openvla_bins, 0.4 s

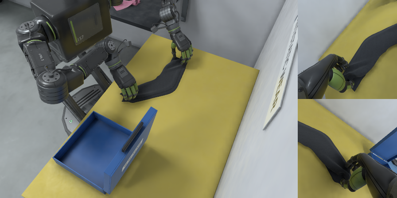R -88 -35 1123, 2 63 78, 69 56 -46, 40, tips 15 19 124, 21 74 125, 4 74 125, -13 75 122, -28 77 109. L 148 -201 1248, 2 62 78, -64 -59 49, 41, tips 15 -19 124, 21 -75 125, 4 -75 125, -12 -76 122, -28 -78 109. Base. Camera 906, 0 -60 -80

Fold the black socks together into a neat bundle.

129 114 111 128 109 103 111 128 128 128 128 128 128 128 128 128 128 128 128 128 128 128 126 118 108 128 149 153 115 128 128 128 128 128 128 128 128 128 128 128 128 128 128 128 128 128 128
